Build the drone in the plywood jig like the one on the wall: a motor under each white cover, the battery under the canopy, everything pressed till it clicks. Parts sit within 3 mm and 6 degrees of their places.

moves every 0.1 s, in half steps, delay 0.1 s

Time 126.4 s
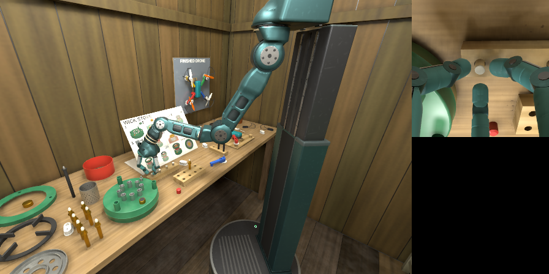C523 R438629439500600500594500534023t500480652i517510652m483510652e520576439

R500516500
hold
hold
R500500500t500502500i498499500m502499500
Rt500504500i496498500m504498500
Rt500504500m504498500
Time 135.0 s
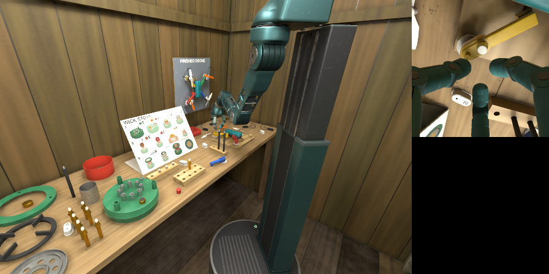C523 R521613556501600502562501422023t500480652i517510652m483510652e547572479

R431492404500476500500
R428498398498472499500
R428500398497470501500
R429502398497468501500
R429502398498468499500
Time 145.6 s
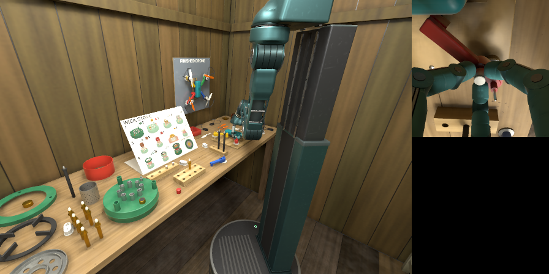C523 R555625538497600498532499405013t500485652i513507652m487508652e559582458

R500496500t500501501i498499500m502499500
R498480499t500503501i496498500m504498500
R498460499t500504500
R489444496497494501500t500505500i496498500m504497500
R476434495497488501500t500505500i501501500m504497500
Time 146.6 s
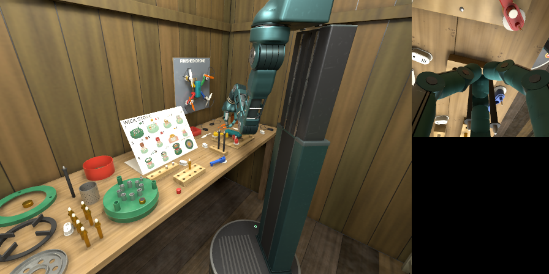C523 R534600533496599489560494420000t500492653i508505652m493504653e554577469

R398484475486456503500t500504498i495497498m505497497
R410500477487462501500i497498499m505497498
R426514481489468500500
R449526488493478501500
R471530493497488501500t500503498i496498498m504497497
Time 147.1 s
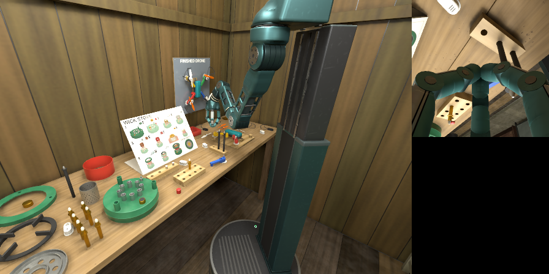C523 R512601527502598478583486445000t500492652i508504652m493504653e545574475

R489522496
hold
hold
hold
B500500501
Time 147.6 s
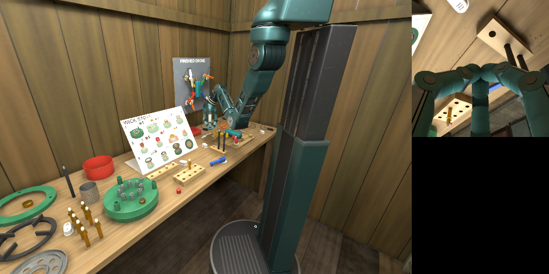C523 R511604526502598478584486447000t500492652i507504652m493504652e544574474

B500500509
B500500523
R498500499 B500500539
R498500499500498500500 B500500553
B500500563
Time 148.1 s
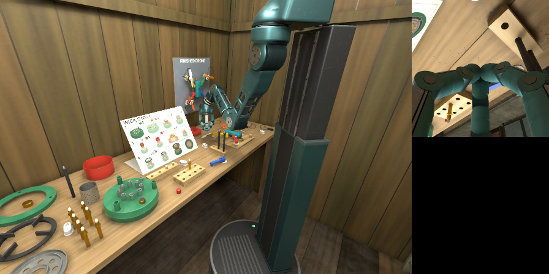C523 R501604519504598478589486457000t500492652i507504652m493504652e541574470

R499500497 B500500568
B500500568
B500500566
R500498500 B500500559
B500500548
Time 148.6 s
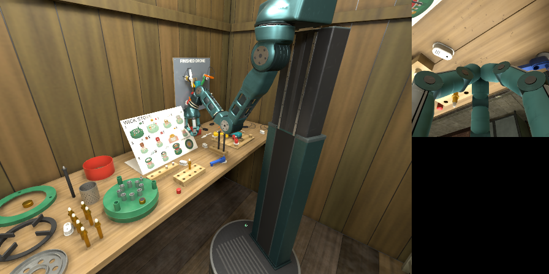C523 R483604496510598480597486480000t500492652i507504652m493504652e533574459

B500500534
R501500501 B500500518
B502500506
R501500504 B509500504
B520500509
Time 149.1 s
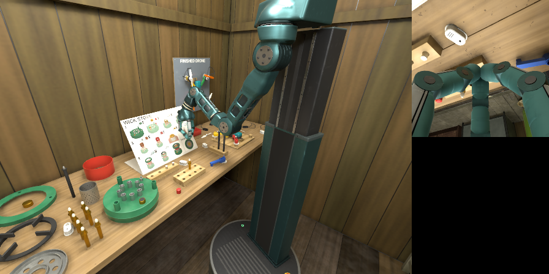C523 R479604489511598481598487487000t500492652i507504652m493504652e531574455

B530500515
Rm504498498 B539501521
R493502493 B547501526
B555501529
B560502531
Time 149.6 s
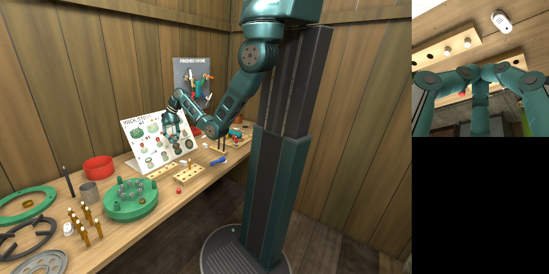C523 R455604469512598482599487495000t500492652i507504652m493504652e510574439

B563502534
B566502534
B567502535
B566502535
B563502533
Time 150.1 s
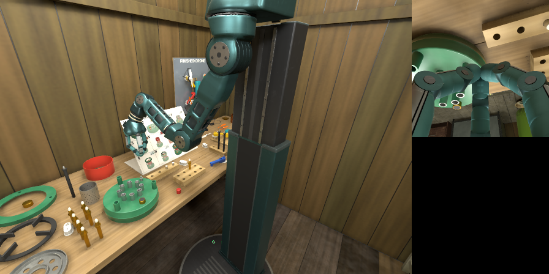C523 R421604432515597484599486509000t500492652i507504652m493504652e480574410

B560502531
B554502529
B547502525
B539501519
B531501513
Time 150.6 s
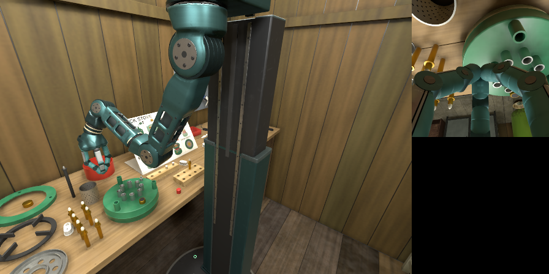C523 R398604400517598486597486519000t500492652i507504652m493504652e459574385

R504498505 B521501510
B510501505
hold
hold
Rt500503499
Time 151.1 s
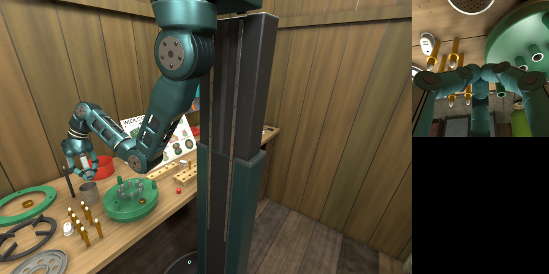C523 R395604394517598486597486521000t500492652i507504652m493504652e456574380

hold
hold
R498480495t500503498 B500500500
R498456495500496500500
R492436486500490504500
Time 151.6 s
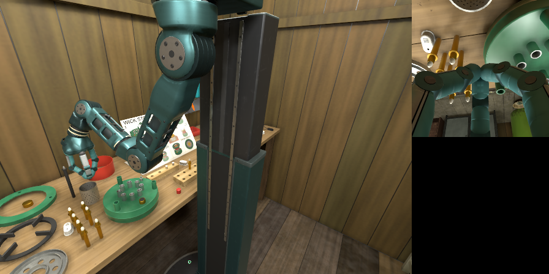C523 R395599393517598486597486522000t500492652i507504652m493504652e454573381

R482432471500484504500
R466452443498470501500
R450484422495460494500
R447530421493460479500
R453568429493464470500
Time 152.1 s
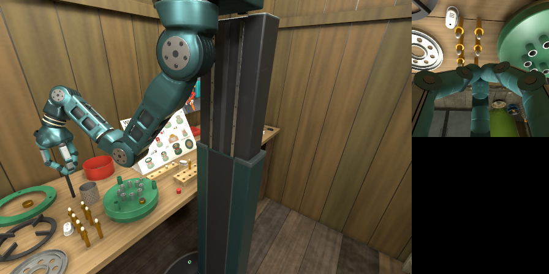C523 R385592378526596489586483549000t500492652i507504652m493504652e441566377

R463594442496472476500
R471602456497478488500
R482598471498486496500
R490588483500492500500
R494572492500496500500
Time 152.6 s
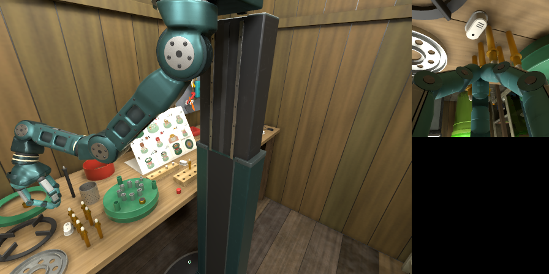C523 R379617367541591493572473564000t500492652i507504652m493504652e433560372

R497554497
R500530500
hold
R500500500
hold
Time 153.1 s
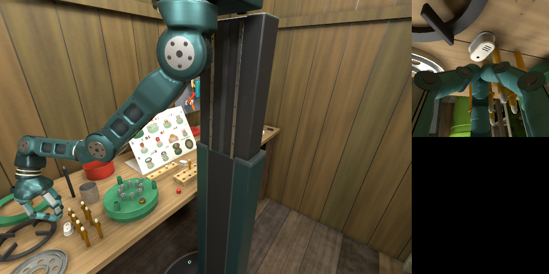C523 R378625366540591493571473565000t500492652i507504652m493504652e432559372

R500502500500498500500
R504510500497498499500
R509518500494500496500
R512524501493502494500
R510524502494502496500
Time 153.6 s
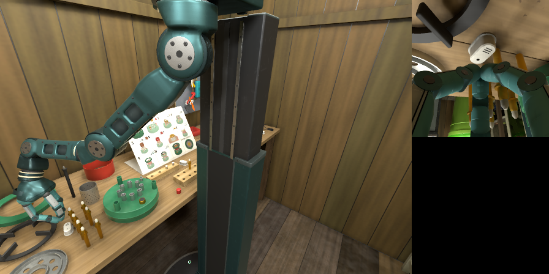C523 R380628366543590490571474566000t500492652i507504652m493504652e431558373

R509524500494502496500
R509522500494500496500
R510518498495500498500
R508514499
R506510499
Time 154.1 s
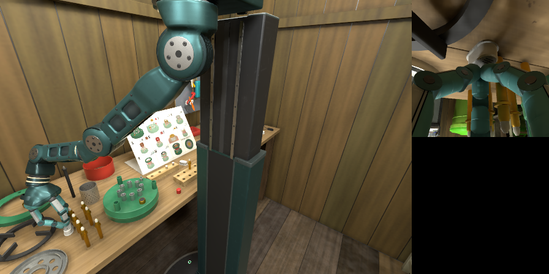C523 R382634366545588485570475567000t500492652i507504652m493504652e430556374

R502506499
R499508494t500517490i478487484m522487483
R496506486t500531476i463479462m537478460
R495504474t500537466i457475446m543475443
R494504463i458476448m543475445
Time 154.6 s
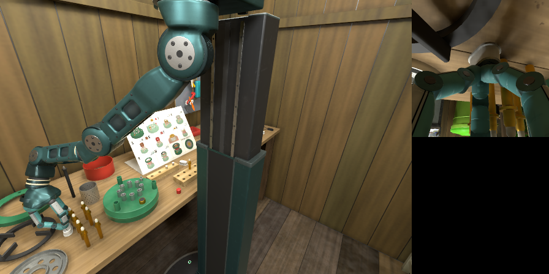C523 R382634363545588485570475567000t500495650i505503650m495503651e429555373

R496504456t500537467
R496502458t500536468
R498502466t500500502i499499502m501499501
R498502477
Rt500500502m501499501
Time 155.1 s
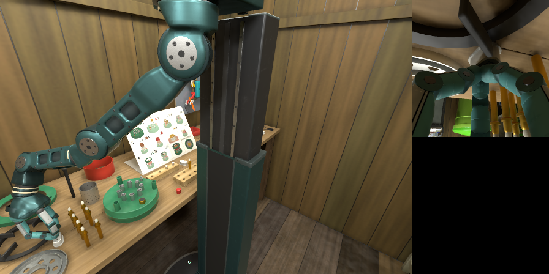C523 R380634354545588485570475567000t500492653i506504652m493504653e428555368

Rt500511493i485491490m517490489
R504498498t500528480i467481469m535480467
R503490497t500540465i456475444m546474442
R499490498t500539465i456475443m545474441
Rm545474442
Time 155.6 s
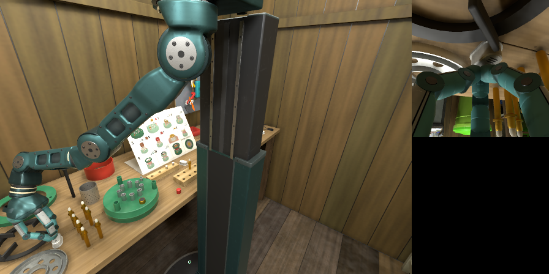C523 R380633354545588485570475567000t500494651i505503652m495503652e430557368

hold
Rt500534471i460477453m541476451
R500496500t500530474i463478458m538478457
R500484500501500502500t500519484i474485474m527484473
R502472499502500504500t500494496i500500494m500500493
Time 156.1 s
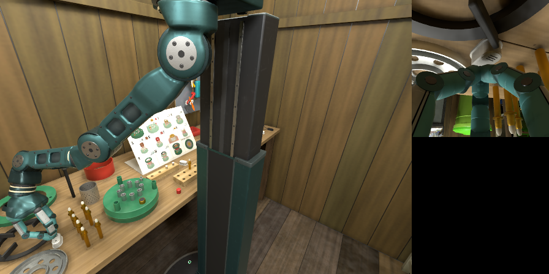C523 R380631354544589486571476566000t500494650i505503651m495503652e431558368

R503470497505502511500t500475501i521512501m479512500
R506474493506502519500t500474503i523513503m477513503
R508482488510504528500t500481503
R507488486513506538500t500494501i509505502m491505502
R507498486514506540500m498501500
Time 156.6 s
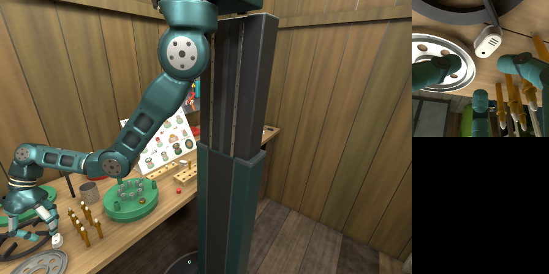C523 R381625352523597492577487562046t500468652i527516653m473516653e447572364

R507510486514504535500i501500500
R505524491510502528500t500501501i499500500
R504532494506502519500
R501522497504502509500t500501500m501500500
hold
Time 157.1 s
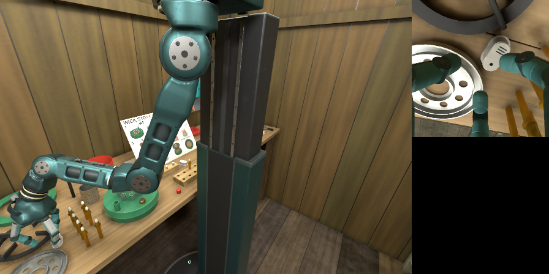C523 R382630350500600500580500560046t500469653i527516653m473516653e462579362

Rt500501500i499499500m501499500
Rt500501500
R501498502
R503490512
R504488523
R505512526
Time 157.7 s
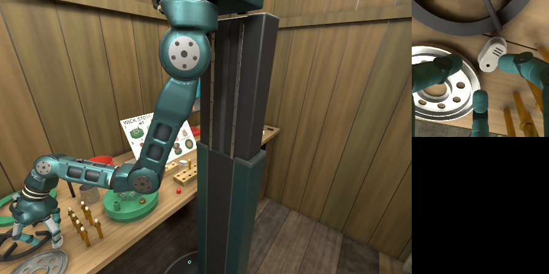C523 R382629352500600500580500560043t500470652i526515653m474515653e462579362

R504540524500498500500
R504546514
R502538504
R500522500
hold
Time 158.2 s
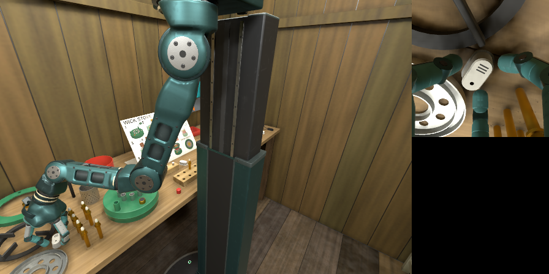C523 R383638356500600500580500560043t500470652i526515653m474515653e463579363

hold
Rt500503500i497498500m503498500
Rt500505500i495497500m505497500
Rt500505500i495497500
Rt500505500i495497500m505497500
Rt500505500i495497500m505497500
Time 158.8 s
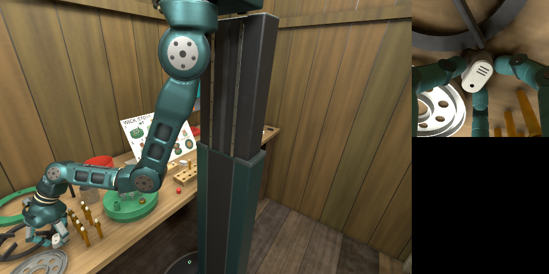C523 R383638356500600500580500560032t500476652i521512653m479512653e463579363

Rt500505500i495497500m505497500
Rt500501500i498499499m502499499
Rt500504498i494497497m506497497
Rt500507497i490494495m510494495
Rt500510495i488493494m511493494
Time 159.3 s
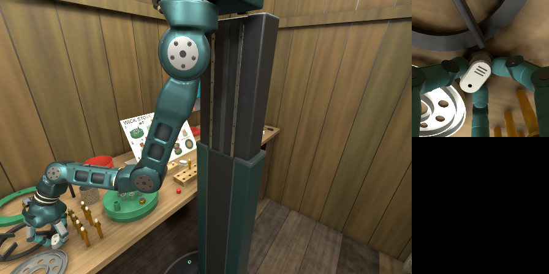C523 R383638356500600500580500560026t500477653i518510652m482510652e463579363

Rt500510496i490494495m510494495
Rm509495496
Rt500509496m508495496
Ri491494495m508495496
hold
R500496500
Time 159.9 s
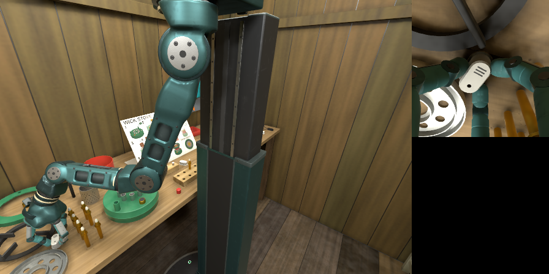C523 R383638356500600500580500560025t500477652i517510652m483510652e463579363

R499482498
R500466496500498500500i491493495m508494496
R498450486500490500500i491493495m508494496
R497440475500482500500i492493495m507494496
R496432458500474500500i492493495m507494496
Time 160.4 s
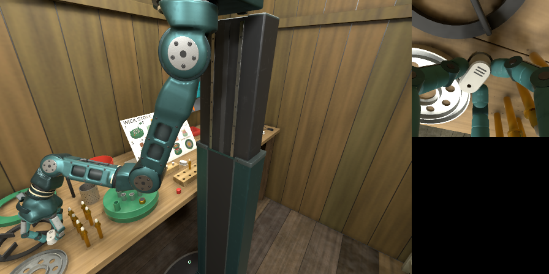C523 R383628352500600500575500566025t500477652i517510652m483510652e461579363

R495426445500466500500i492493495m507494496
R496428436500460500500i492493496m507494496
R496434432500456500500t500510496i492492496m507494496
R496444436499458498500i492492496m507493497
R494454443499464498500i492492496m507493497
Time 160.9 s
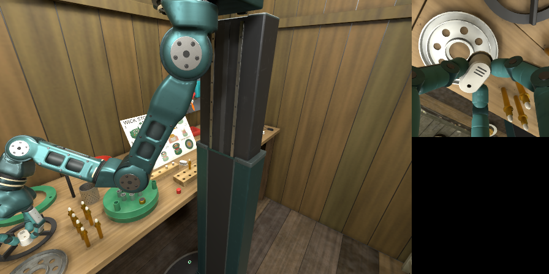C523 R381609336500600500546500589025t500477652i517510652m483510652e452574358

R495466454499472498500i492492495m507493496
R498476466500480500500i492492495m507493496
R500488480500488500500i492492496m507493496
Ri493492496m506493496
R500500500i493492496m506493496
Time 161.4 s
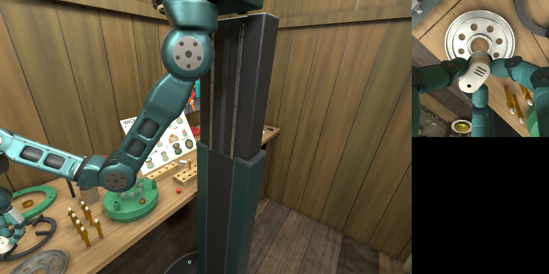C523 R381604328500600500530500595025t500477652i517510652m483510652e447571354

Ri493492496m506493497
Ri493492496m506493497
Ri493492496m506493497 B494500500
Ri493492496m506493497 B484500500
R503498503498500501500i493491496m506493497 B473500500
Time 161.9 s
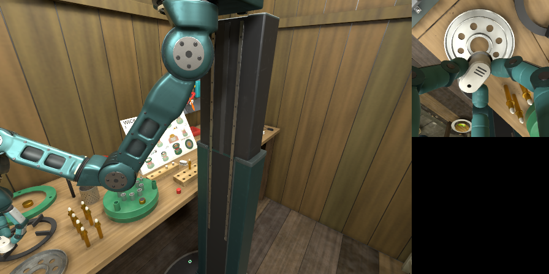C523 R382604329500600501531499595025t500477652i517510652m483510652e449571357

Ri493491496m506493497 B463500501
Ri493491496m506493497 B454500501
Ri493491496m506493497 B447500502
Ri493491496m506493497 B441500502
Ri494491496m505493497 B437500501
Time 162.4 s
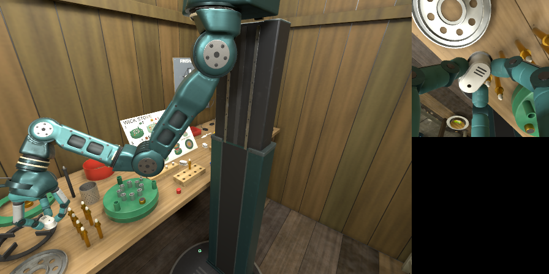C523 R400604349500600500530500595025t500477652i517510652m483510652e466571377

Ri494491496m505493497 B435500501
Ri494491496m505493497 B435500501
Ri494491496m505492497 B436500501
Ri494491496m505492497 B440500501
Ri494491496m505492497 B445500501
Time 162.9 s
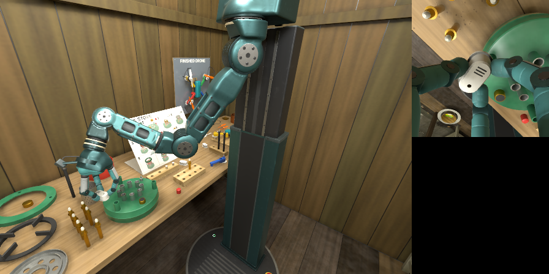C523 R423604376500600499530501595025t500477652i517510652m483510652e489571403

Ri494491496m505492497 B452500501
Ri494491496m505492497 B461500501
Ri494491496m505492497 B471500501
Ri494491496m505492497 B482500500
Ri494491496m505492497 B492500499
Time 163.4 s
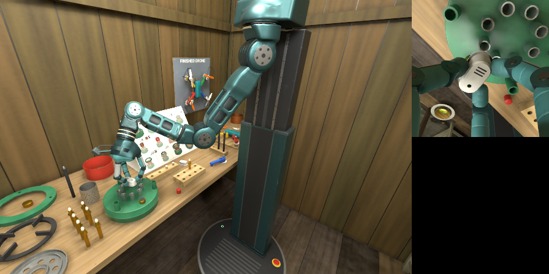C523 R436603391499600499530501595025t500477652i517510652m483510652e501571418

Ri494491496m504492496 B495500495
Ri494491496m504492496 B490500485
Ri494491496m504492497 B481500473
R504496509i494491496m504492497 B471501461
R505494511i494491496m504492497 B464501451
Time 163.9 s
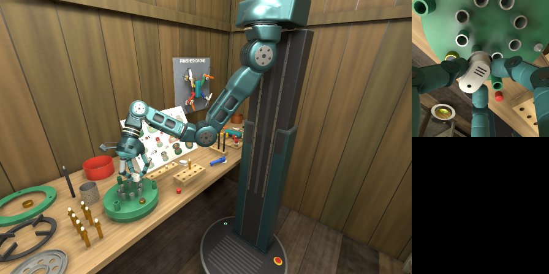C523 R437604405500600500537500593025t500477652i517510652m483510652e505571428

Ri494491496m504492497 B457502444
Ri494491496m504492497 B452502437
R500500500t500511495i494491496m504492497 B448503431
Ri494491496m504492497 B445504426
Ri494491496m504492497 B443504424
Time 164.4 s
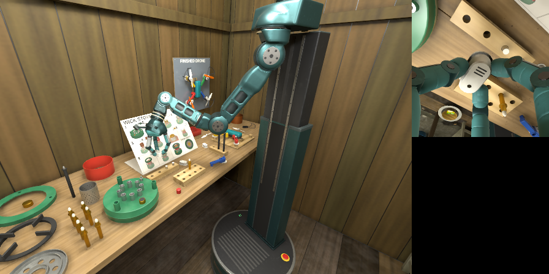C523 R452604456500600500559500581025t500478652i517510652m483510652e523571461

Rt500510496i494491496m504492497 B442504424
Ri494491496m504492497 B443504424
Ri494491496m504492497 B445504427
Ri494491496m504492497 B448504432
Ri494491496m504492497 B452503438
